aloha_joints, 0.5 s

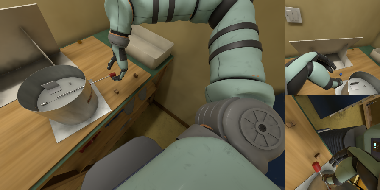R joints 112 69 -90 110 -72 85 10, 447 -113 136, 34 51 -79, -89 -9 -44, 31, tips 12 18 105, 18 61 105, 3 61 105. L joints 120 111 -84 129 121 -58 103, 455 232 284, 11 -74 -66, -93 -31 20, 27, tips 12 -20 105, 17 -59 105, 3 -59 105. Torso joints 183. Base. Head -32 49. Camera 161 -42 434, 39 -35 -85, -52 -84 11
[2.096, 1.935, -1.471, 2.249, 2.114, -1.017, 1.801, 0.33, 0.012, -0.020, 0.105, 0.017, -0.059, 0.105, 0.003, -0.059, 0.105, 1.956, 1.212, -1.564, 1.927, -1.262, 1.482, 0.182, 0.38, 0.012, 0.018, 0.105, 0.018, 0.061, 0.105, 0.003, 0.061, 0.105, 0.183, 0.000, 0.000, 0.000, -0.566, 0.855]

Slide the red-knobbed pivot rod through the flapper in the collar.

[2.097, 1.936, -1.470, 2.251, 2.115, -1.018, 1.801, 0.33, 0.012, -0.020, 0.105, 0.017, -0.060, 0.105, 0.003, -0.059, 0.105, 1.781, 1.259, -1.527, 1.737, -1.085, 1.619, -0.301, 0.39, 0.012, 0.018, 0.105, 0.018, 0.061, 0.105, 0.003, 0.061, 0.105, 0.183, 0.000, 0.000, 0.000, -0.565, 0.855]
